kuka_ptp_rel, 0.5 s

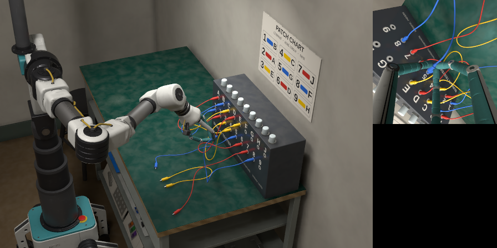R joints 87 83 -93 127 60 -60 -67, 589 -392 192, 56 4 -83, -41 88 -24, 5, tips 0 -12 199, 5 5 198, -5 7 198. Torso joints 365. Base. Camera -80 -1931 1489, 28 76 -59, 94 -35 0

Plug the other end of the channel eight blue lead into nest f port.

PTP_REL {A1 1.59, A2 -10.34, A3 -2.56, A4 -10.84, A5 -3.32, A6 -2.29, A7 7.55}
GRIP(3.2)
SET_base({forward -0.3, left 0.1, turn_left -0.01})
